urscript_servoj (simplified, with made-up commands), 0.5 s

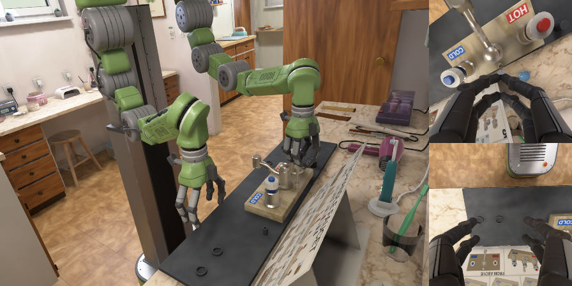R joints 18 -18 56 76 116 153 8, 435 -313 142, 0 1 -100, 1 100 1, 80, tips 18 -48 147, 18 48 147, -18 48 147, -18 -48 147. L joints -23 24 38 41 134 129 36, 579 -13 153, 1 0 -100, 51 86 0, 0, tips 19 8 146, 18 -8 146, -18 -6 146, -18 6 146. Torso joints 782. Base. Camera 816 -739 593, -54 72 -43, 82 56 -10
right: servoj([0.3152, -0.3085, 0.9747, 1.3342, 2.0283, 2.6648, 0.1473])
right: rq_move(93)
right: set_thumb([0.018, -0.048, 0.147])
right: set_index([0.018, 0.048, 0.147])
right: set_middle([-0.018, 0.048, 0.147])
right: set_ring([-0.018, -0.048, 0.147])
left: servoj([-0.3968, 0.4242, 0.6563, 0.7234, 2.3308, 2.2522, 0.6220])
left: rq_move(255)
left: set_thumb([0.019, 0.008, 0.146])
left: set_index([0.018, -0.008, 0.146])
left: set_middle([-0.018, -0.006, 0.146])
left: set_ring([-0.018, 0.006, 0.146])
set_torso([0.782])
set_base([0.000, 0.000, 0.0000])

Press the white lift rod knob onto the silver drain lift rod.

right: servoj([0.3131, -0.3002, 0.9759, 1.3238, 2.0250, 2.6679, 0.1465])
right: rq_move(92)
right: set_thumb([0.018, -0.049, 0.147])
left: servoj([-0.3938, 0.4250, 0.6136, 0.7290, 2.3631, 2.2023, 0.6504])
left: set_thumb([0.019, 0.002, 0.144])
left: set_index([0.018, 0.002, 0.143])
left: set_middle([-0.018, 0.001, 0.143])
left: set_ring([-0.018, 0.000, 0.143])
set_torso([0.781])
